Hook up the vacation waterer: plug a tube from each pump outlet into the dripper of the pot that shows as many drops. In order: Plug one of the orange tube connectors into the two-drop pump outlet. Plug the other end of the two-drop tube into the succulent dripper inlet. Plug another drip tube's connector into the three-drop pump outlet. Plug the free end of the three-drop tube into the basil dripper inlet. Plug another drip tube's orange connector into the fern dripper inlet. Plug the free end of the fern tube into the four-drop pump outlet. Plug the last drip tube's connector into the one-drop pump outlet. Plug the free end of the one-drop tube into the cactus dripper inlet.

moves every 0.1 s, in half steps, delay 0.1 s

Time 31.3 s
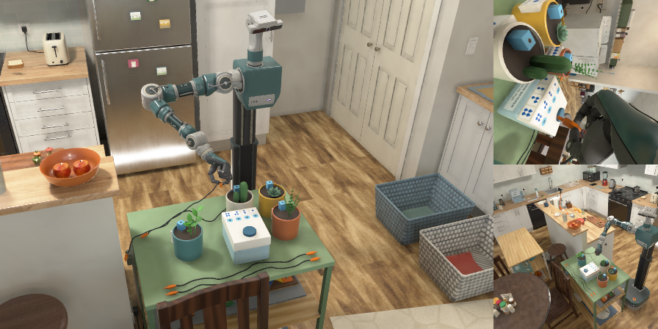C532 R481780658505561421600500506000t519536606i518556609m506545564r490542557l479542552e399721747

R558494473474476497500t503526482i507474476m500500499r500501499
R558496473476476497500e525572481
R560496473476474497500t503526481i507473475l500500499e533592486
R558496473474474495500t503527480i507473474
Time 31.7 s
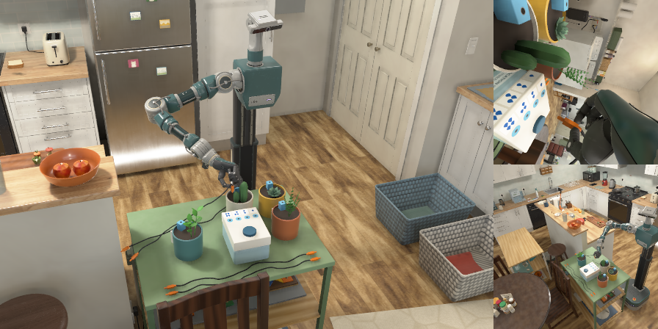C532 R495779649524543413596500527000t518536606i518557609m506545563r490543557l478542552e405741741

R554496473476478493500
R545500476478480493500
R537504482482482493500
R531510488486486495500
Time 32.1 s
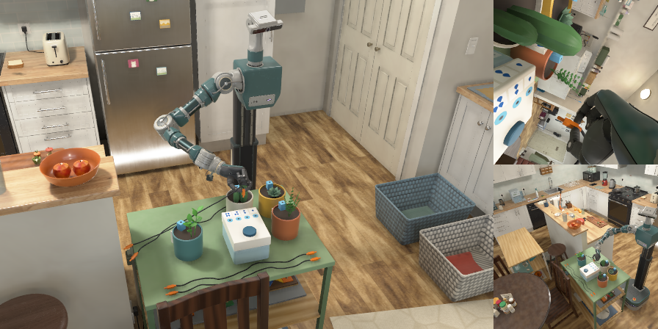C532 R505779644540528413591499542000t518536606i518557609m506545563r490543556l478542551e416760740

R518518493488490497500
R508524498492494498500
R502516502
hold
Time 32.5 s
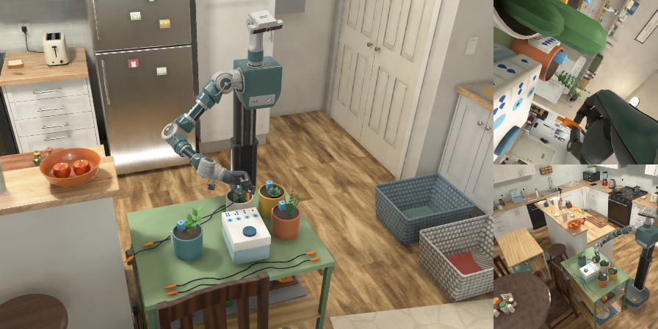C532 R508783642545522414589500546000t517536606i518557609m506545563r490543556l478542551e422767740

Rt503523485i506474477m500501499r500500499
Rt502519488i505477480m500501497r500501498l500501498
Rt502515492i505480484
Rt501511494i503483487l500501499
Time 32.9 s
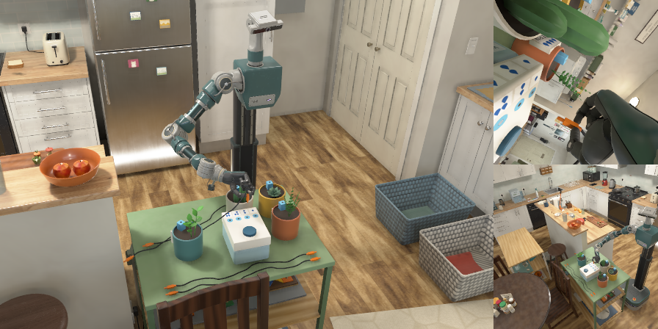C532 R508783642545522413589500546000t517536606i519557609m506546562r490544555l478542550e422768741

Rt501512494m500500501
hold
hold
Ri503485488r500499501l501499501
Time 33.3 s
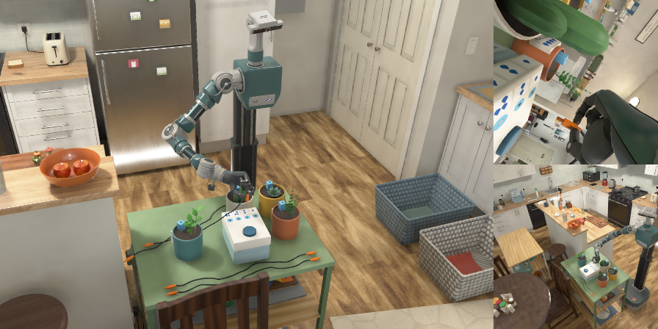C532 R508783642545522413589500546001t518535607i520556609m506546562r490544555l478543549e422768741

hold
hold
hold
hold
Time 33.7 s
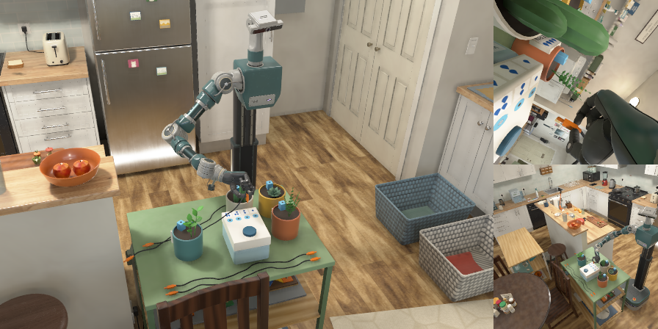C532 R508783642545522413589500546002t518534607i519556608m506546562r490543556l478542550e422768741

R500518500498498498500
R498536498496498496500
R498544496496500496500e525532511
R496540496494502498500
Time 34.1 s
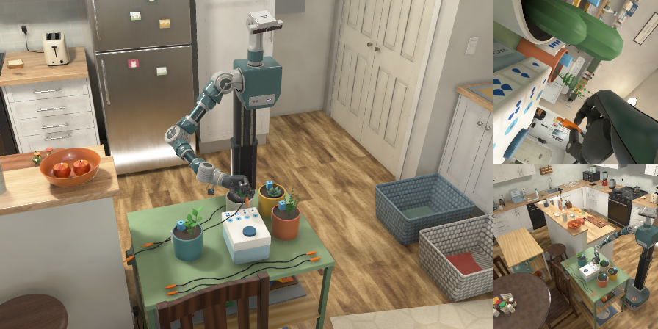C532 R507789641546520413588499547002t518534607i519556608m506546562r490543556l478542550e426773742

R496536498496500498500e529532512
R498530500498500498500e531532512
R502524502e524522507
R502518504
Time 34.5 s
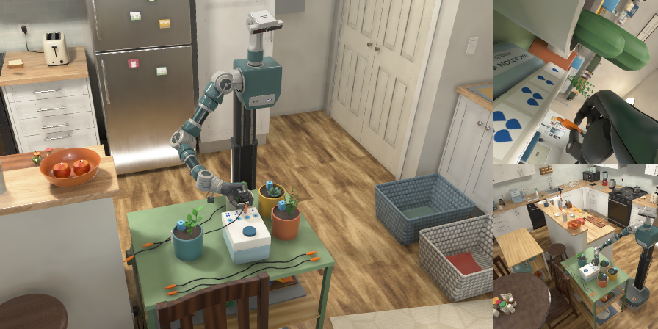C532 R506796640546517413589499547002t518534607i519556608m506546562r490543556l478542550e431778744

hold
R500502502
Rt501514492i503486490
hold
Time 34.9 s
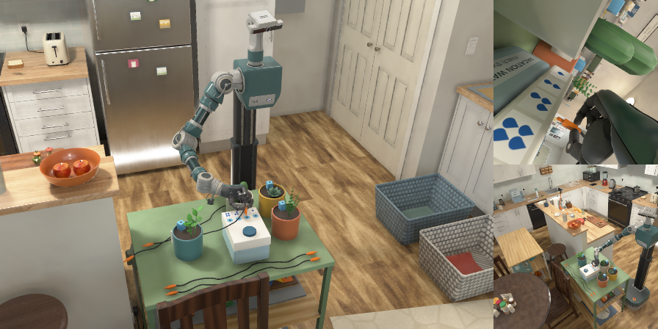C532 R506798641546517413589499546002t518534607i519556608m506546562r490543556l478542550e432779745

hold
hold
hold
hold
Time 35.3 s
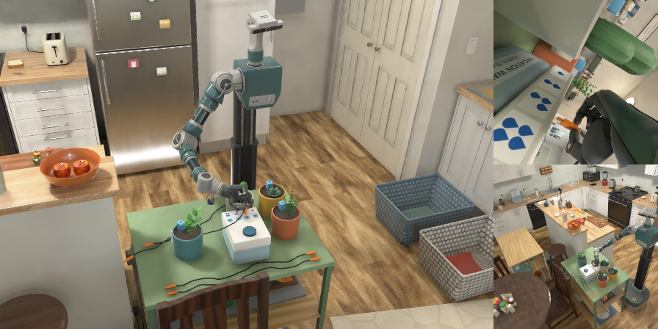C532 R506798640546517413589499546002t518534607i519556608m506546562r490543556l478542550e432779745

hold
R504496504492500498500
R506496504486500495500e525524513
R504502504
R502506504e520514505
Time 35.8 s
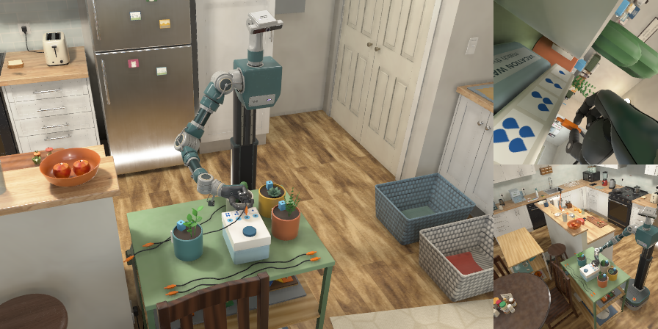C532 R507797641546511412588499547002t518534607i519556608m506546562r490543556l478542550e436783747

R502506500
R506506500
R506504498
R508504498e518510497
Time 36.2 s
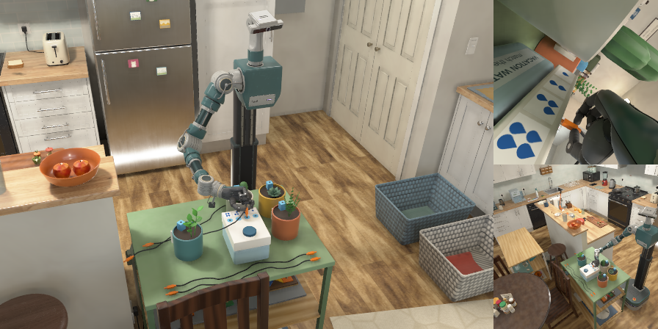C532 R508799640546511412589499546002t518534607i519556608m506546562r490543556l478542550e438784747

R506502496500500498500
R506504496502500496500
R502504498502500492500e520510499
R498506502505500490500e526514503
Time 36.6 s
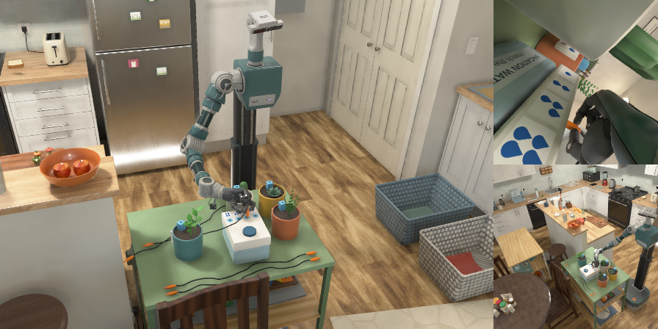C532 R508800639547511412588497547002t517534607i519556608m506546562r490543556l478542550e441785747

R496510504504500492500t501518489i503483488
R498512504504500494500t503521487i504481486e522512505
R498516504t504523484i505479483e524514505
R502518504500500502500t505525482i505476480e518510505
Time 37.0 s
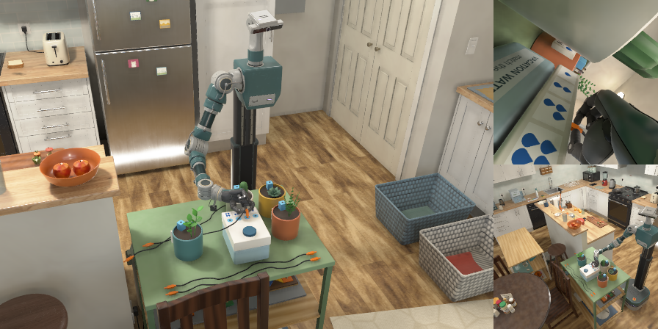C532 R508800639547510412588490546001t515535607i518556608m506546562r490543556l478542550e447789748

Rt506527480i506474477e510506503
Rt507528479i507473476
Ri507473475
hold
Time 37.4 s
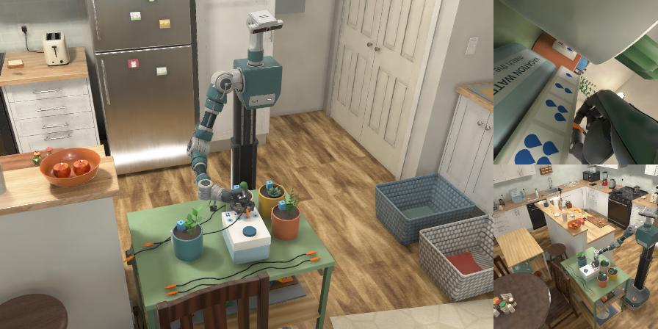C532 R508801639547510412588491546000t514536606i519557609m506546562r490543556l478542550e448789748

hold
R504502504498500508500
R508492506493500516500
R506486504
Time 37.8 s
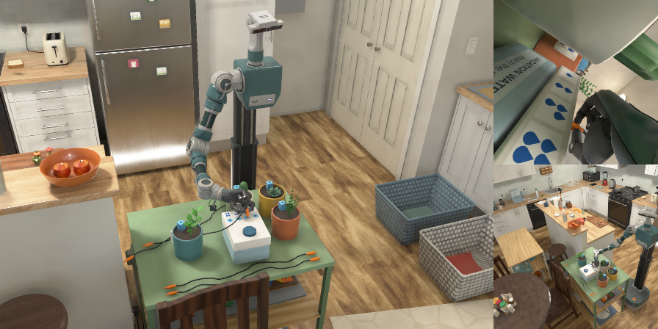C532 R508800639546511412589497546000t515536606i518557609m506546562r490543556l478542550e446789748

R504484504498500504500
R500488506
hold
hold
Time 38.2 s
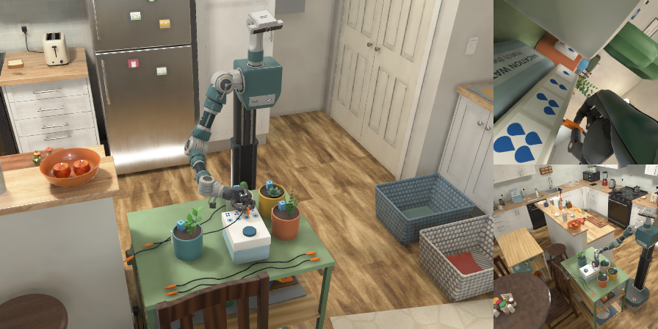C532 R508798640546511412589499547000t516536606i518557609m506546562r490543556l478542550e445788748

hold
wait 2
R500500504
R498504508
R498506506
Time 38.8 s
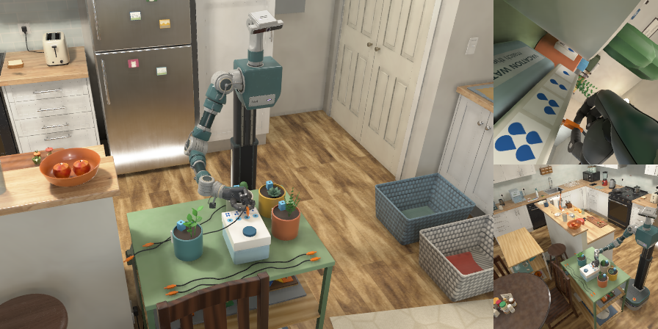C532 R508799640546511412589499546000t516536606i518557609m506546562r490543556l478542550e445788749

R500506504
R502506502
R502508502
hold
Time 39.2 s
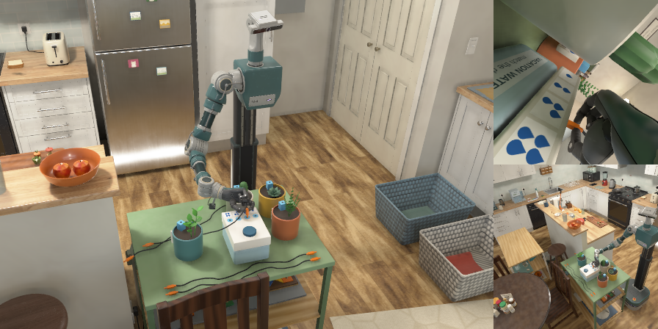C532 R508800640546511412589499546000t516536606i518557609m506546562r490543556l478542550e445789749

R502502504
hold
hold
hold
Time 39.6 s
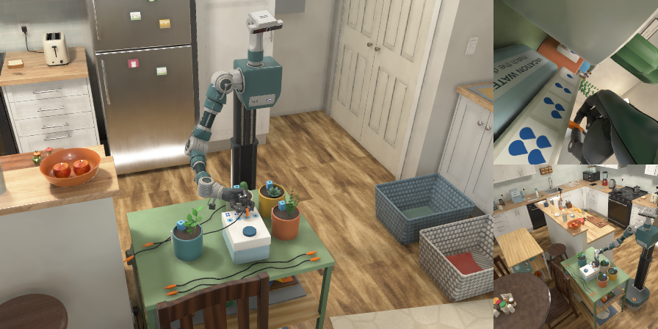C532 R508800640546511412589499546000t516536606i518557609m506546562r490543556l478542550e446789749

hold
R502496504
R502490504
R500490506
R498494506
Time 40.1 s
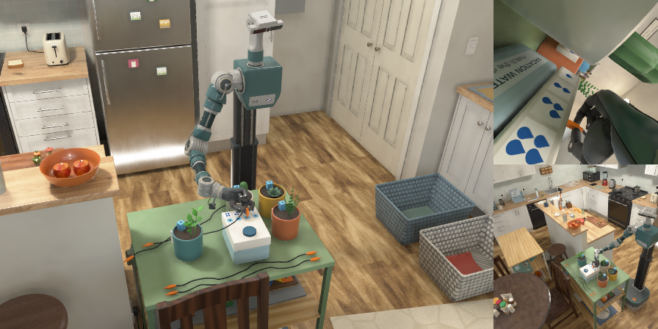C532 R508799640546511412589499547000t516536606i518557609m506546562r490543556l478542550e445789749

R498498506
R500502504
R502506502
R502506502
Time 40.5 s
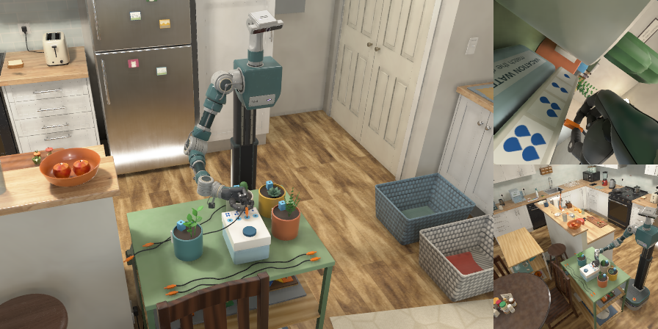C532 R507800641546511412589499546000t516536606i518557609m506546562r490543556l478542550e445789750

R502504502t507527480
hold
hold
hold
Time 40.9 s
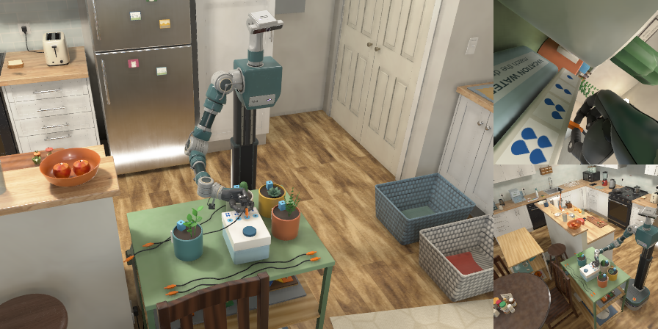C532 R507801641546511412589499546000t516536606i518557609m506546562r490543556l478542550e445789750

R502502504
R502504504
R502506504
R502510504
R502510504
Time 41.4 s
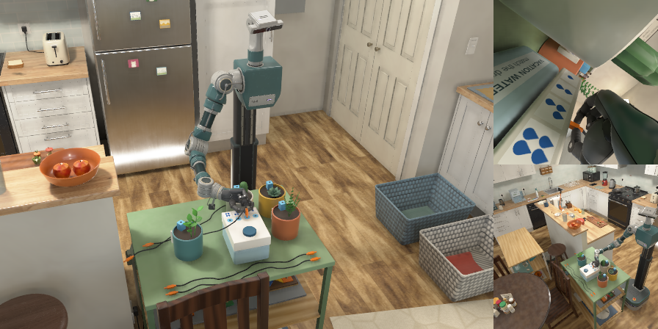C532 R507801640546510412589499546000t516536606i518557609m506546562r490543556l478542550e446789750

R502510504
hold
hold
R504508502512500505500
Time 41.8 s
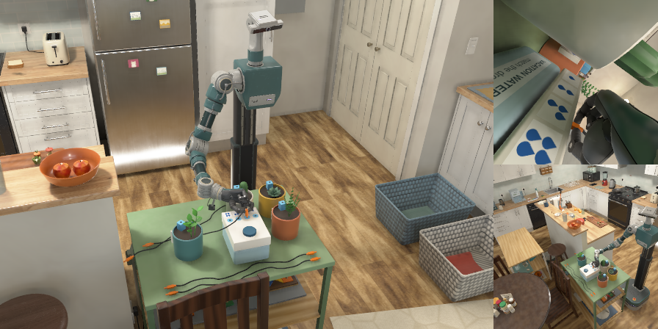C532 R507801640546510412589499546000t515536606i518557609m506546562r490543556l478542550e446789749

R504508498522500509500
R506508498525500513500
R506504498523500511500
R504504502514500507500
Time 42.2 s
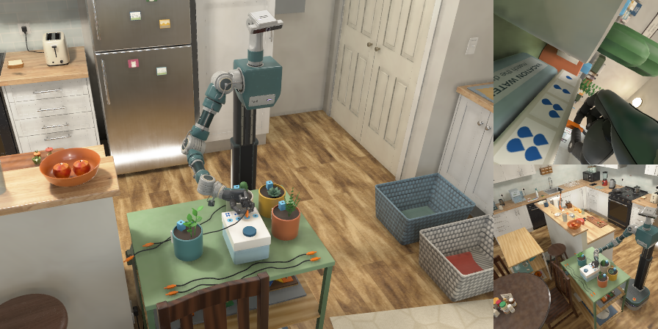C532 R508802639545526414589499546000t515536606i518557609m506546562r490543556l478542550e442786746

hold
R502508506496500498500
R502510508492500496500
R502510508494500496500
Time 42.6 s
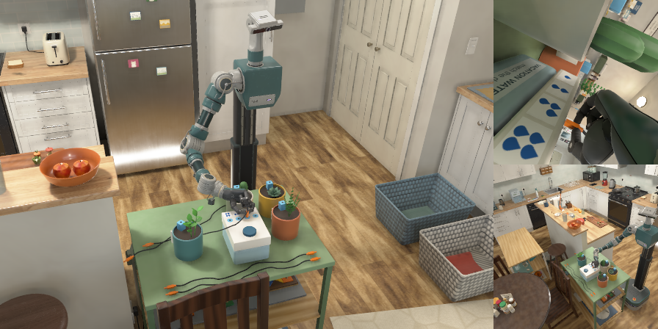C532 R508802639545526414589499546000t515536606i518557609m506546562r490543556l478542550e442785745

hold
hold
R502506504t507521487i506477482
R502502504t502508496i502491495
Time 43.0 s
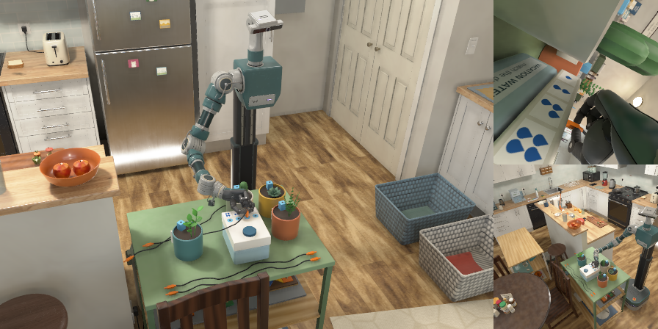C532 R507802639545525414589499546000t515536606i518557609m506546562r490543556l478542550e442786746

R502500502504500502500t500499500i500501500e488490493
R502498502510500507500t500499500e481484487
R502496502519500511500t500498500i499502500
R502492500525500513500t500497500i499503500
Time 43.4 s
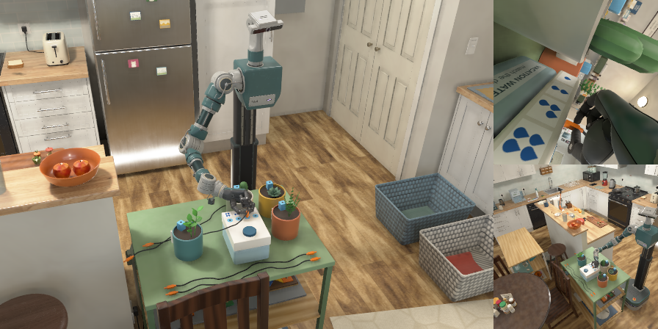C532 R508803639544531416589499546002t515535606i518558609m506546562r490543556l478542550e440784745

R502492500529500516500t500494500i499507499m500499502r500499501l500499501
R504494502531498516500t501496500i499505499m500498506r500499502l500499503
R504494502531498516500t502498500i500503499m500498507r500498506l500498506
R502494500529500516500m500498508r500499504
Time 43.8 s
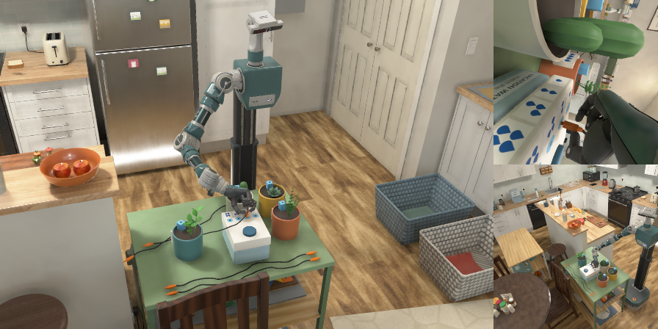C532 R508803639539556427588499547009t516530606i518564608m506544567r490542558l478540553e435775735

R502494500529500516500m500500506r500497504l500499503
R504494500531500518500m500500505r500498503l501500502
R504492500531500518500r500499503
R502492500531500516500r500500502l501500502
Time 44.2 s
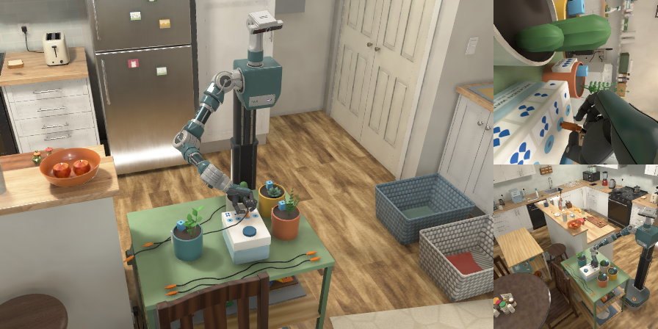C532 R508803639531574440589500546009t517530606i518564608m506543573r490539563l478539557e436770728

R504494502531500516500r500500502l500500502
R504494500529500516500r500500502
R504492500529500516500r500501501
R504492500529500516500r500501501
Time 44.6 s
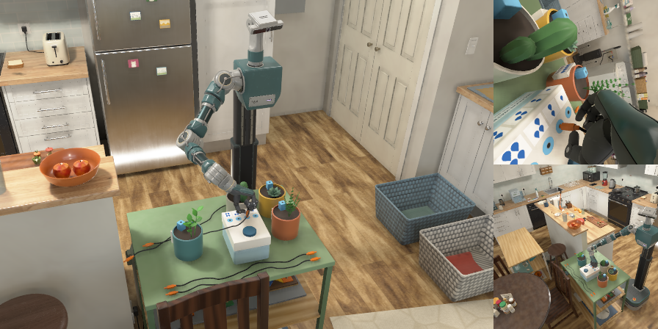C532 R508802639522589459589500546009t517530606i518564608m506543574r490539565l478539559e442764719

R504492500529500518500
R504492500527500516500m500501500
R504494502518500509500
hold
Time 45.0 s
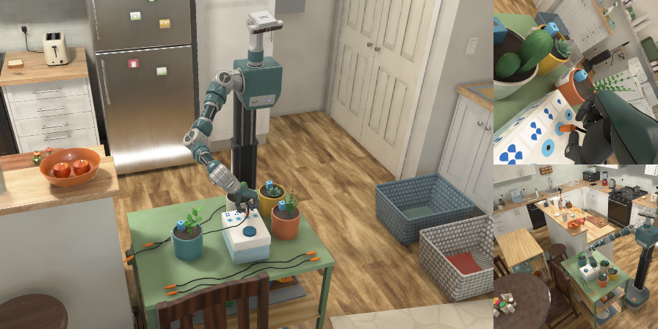C532 R508801640511597478589500546009t517530606i518564608m506543574r490540566l478539559e451758711

hold
hold
hold
hold
R500498500t500505500i500495500
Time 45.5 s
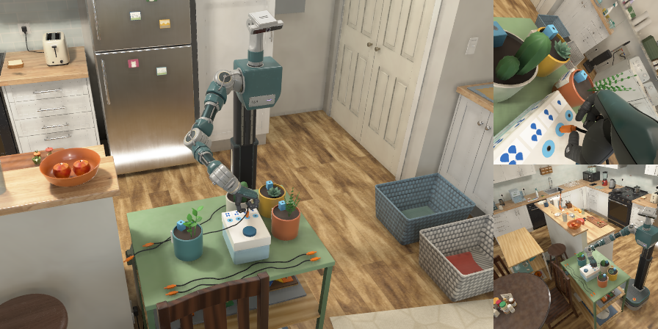C532 R508801640511597480589500546009t517530606i518564608m506544574r490540566l478539559e452757710

R498500498
Ri500495500
Ri501494500
hold
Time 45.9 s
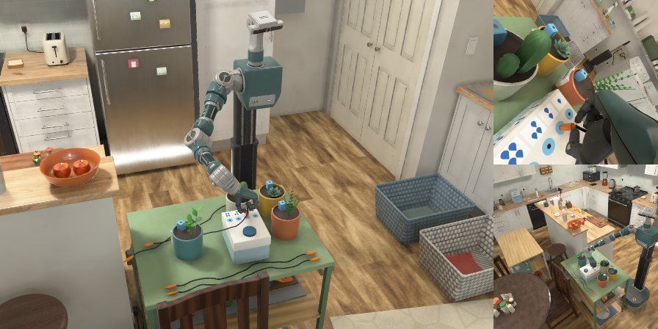C532 R507801639511597479589500546003t517535606i518560608m506544574r490540566l478539559e452757709

Rt500501500i501494499
Rt500502500i500494499
Rt500503500i500499499
R502502502t500504500
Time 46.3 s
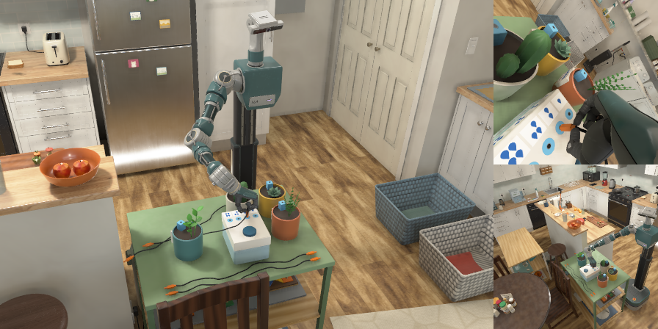C532 R507801639511597479589500546000t517535606i519555608m506544574r490540566l478539559e452757709

R502508500t501506497i501493496m500500499r500500499
R502512500t502512492i503485491m500500497r500500497l501500498
R502518500t503517488i504480487
R502522500m500500497r500500497l501500497
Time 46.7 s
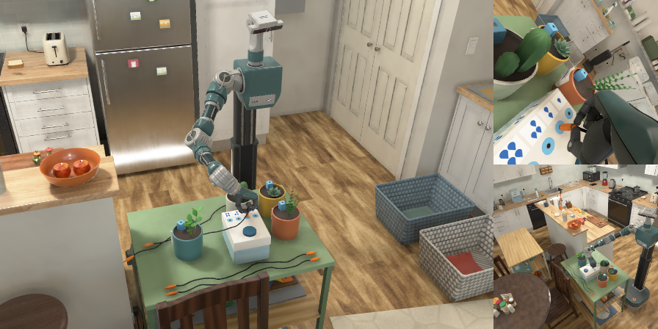C532 R508802639511597479589500546000t517536605i519554608m507544572r490540564l479539558e453757709

R500526502t503518490i504482488m500500497r500500497
R498532502m500500497l500500498
R498536502m500500497r500500497l500500498
R498536502
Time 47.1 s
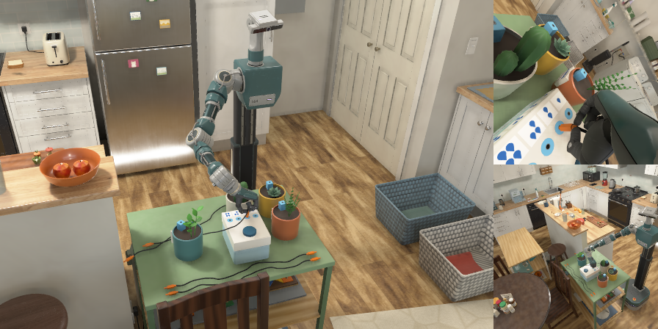C532 R508802639512597479589499546000t517536605i519554606m507545570r490540561l479540556e454757709

R496538502i504482490m500500497r500500497l500501498
R496538502
R498540502m500500497r500501498l500501498
hold
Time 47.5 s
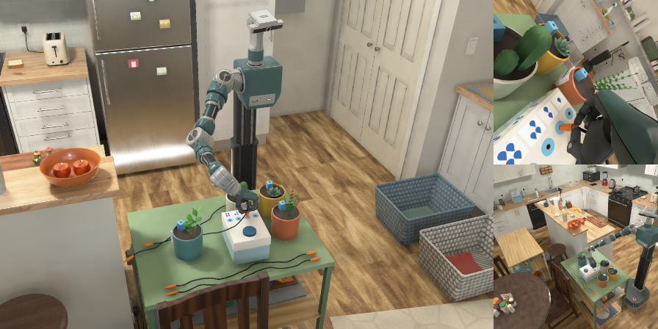C532 R508802639512597478589499546000t517536605i519554606m507545567r491540558l479541553e454757709

Rm500500497l500501498
Rr499501499
R496540502
Rm500500498r499501499
R496534502
R496520504
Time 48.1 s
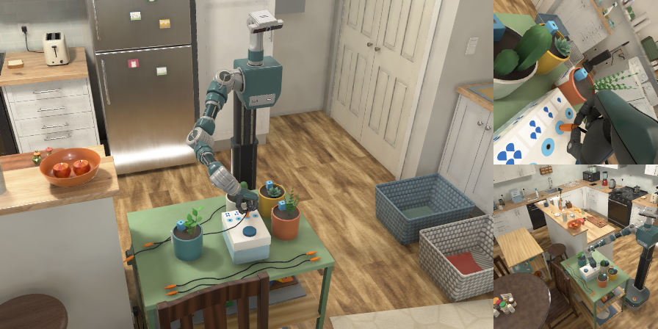C532 R508802639512597478589499546000t517535605i519554606m507545564r490542556l478542551e454757709

R498514506r500502499
R498514508502500502500
R498520508
R498528508
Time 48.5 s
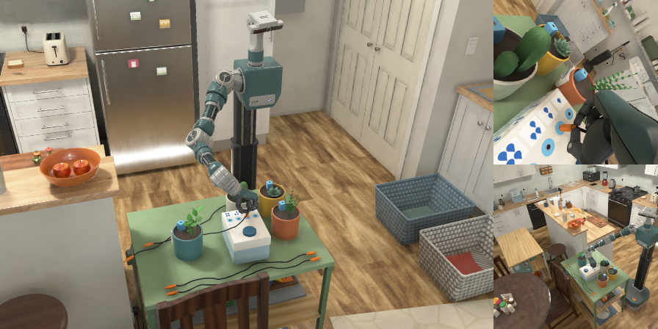C532 R508802639511597479589500546000t517536605i519554606m507545563r490543556l478542551e453757709

R498536506
R498544506
R498544502
R498538500
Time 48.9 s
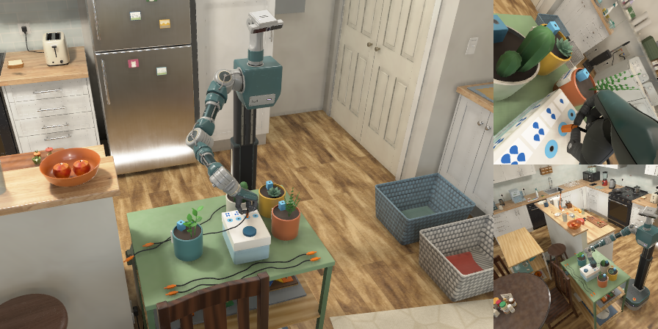C532 R508804640512597479589499546000t517535605i519554606m507545563r490543556l478542551e454758709

hold
hold
R498516504t503517492i503485492m500500501r500500501l500500501
R498496506t502508497i501495497m500499505r500498504l501499503
R500490504t501497500i499507500m500501507r500498507l501498507
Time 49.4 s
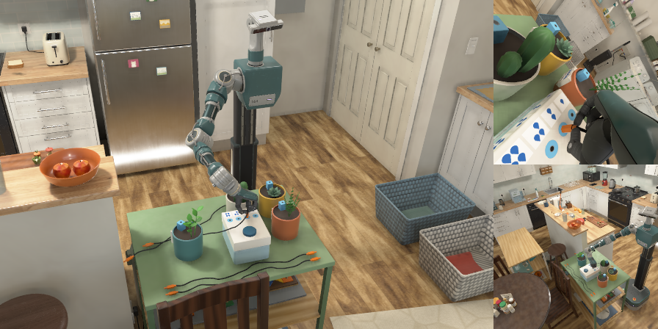C532 R508803640510597480589500546000t517536606i519554607m507545564r490543557l478541552e453758710

R500486504t501492502i499511500m500499510r500498508l500498505
R502476508t499490503i498512501m499499509l500499503
R501470510t500494501i499507501r500499503l500500502
R500462508m500500503r500500502
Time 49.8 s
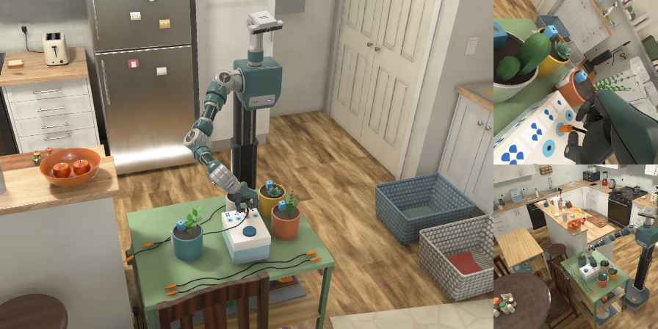C532 R507800640510597480589500546011t517528608i518565607m506544573r490541564l478539557e452757710

R500454506m500500501
R500452508i500499500r500500501l501500501
R500454508m500500499
R500472506l500500501
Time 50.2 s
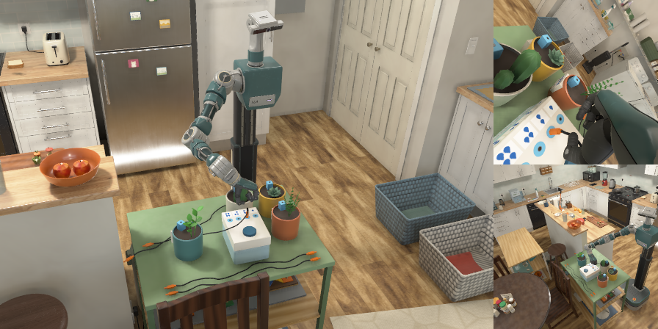C532 R507791641510597480589500546012t518528607i517566608m506544575r490540566l479539559e450755709

R500490504
hold
hold
R481492509498508500500
R457484514498516500500
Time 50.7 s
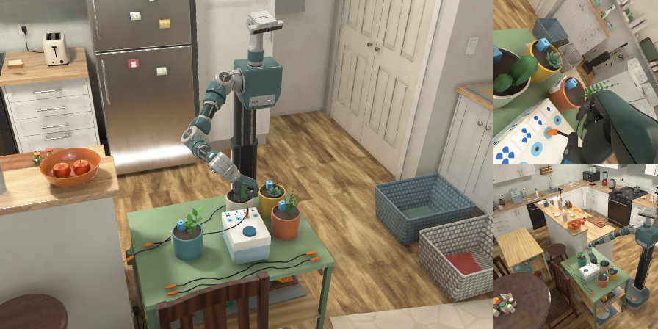C532 R505788642510597479590500544012t518528607i517566608m506544574r490540566l478539559e447754710

R433478520498524500500
R419472524498530498500e417490543
R411470523496536498500e411486553
R407470523496538500500
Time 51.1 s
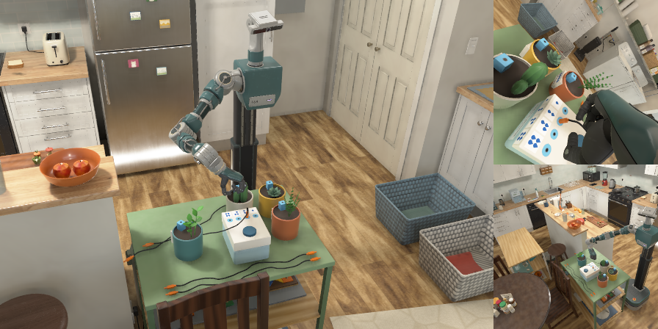C532 R488782645506597475597500523012t518528607i517565608m506544574r490540566l478539559e429753720

R407474523498538500500
R407480519496538500500
R409488513496538500500
R411496509496538500500
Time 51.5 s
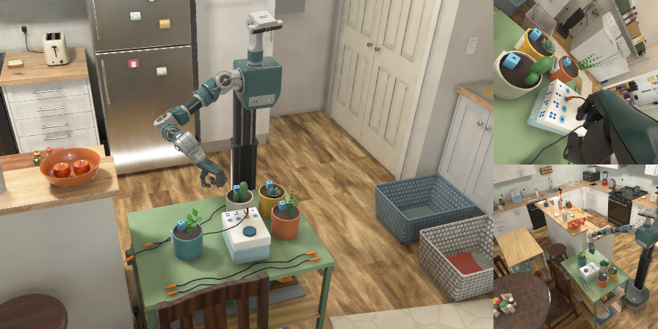C532 R469778649499596472600500497012t518528607i517565608m506544574r490540566l478539559e416749730

R414506503496538502500
R416516497498538502500
R418528489498538502500
R421538486496538502500
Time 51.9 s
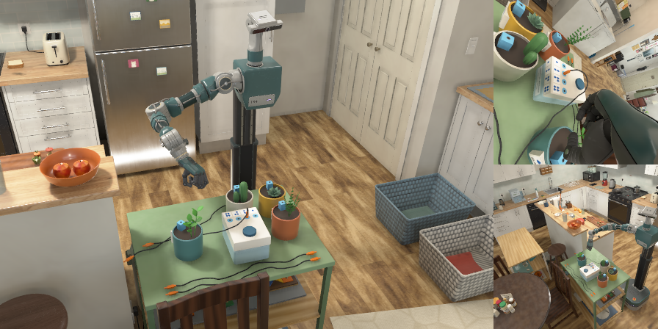C532 R447781648489595472594500465012t518528607i517565608m506544574r490540566l478539559e404739744

R423546482496538502500e487488521
R425552478496538504500e495500512
R427558472496538504500e506522502
R430566470496538502500e514538493
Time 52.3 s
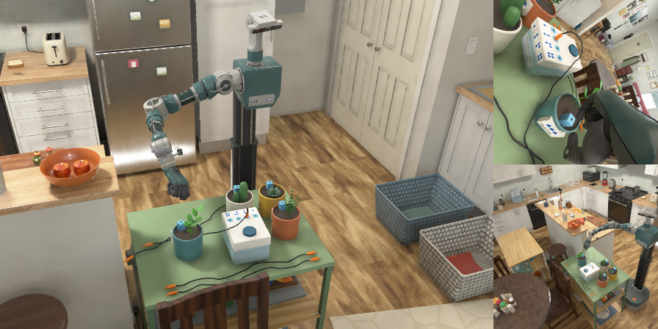C532 R430792642480594474580500440012t518528607i517565608m506544574r490540566l478539559e402739747

R430570468496538504500e519540489
R430570468498538504500
R436568470498536504500
R441564473498532504500
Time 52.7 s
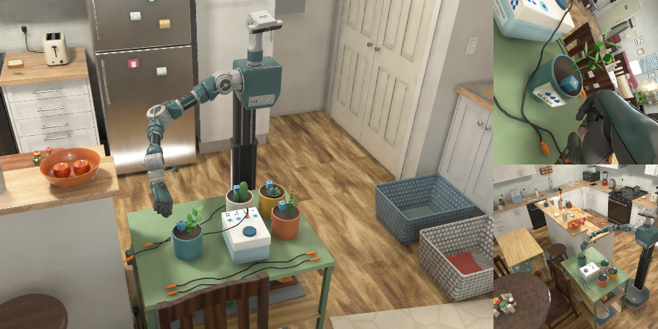C532 R414808635472594479560500420012t518528607i517565608m506544574r490540566l478539559e407748744

R451558477498528504500
R465552482498522504500
R482544491498514504500
R494534498498508502500
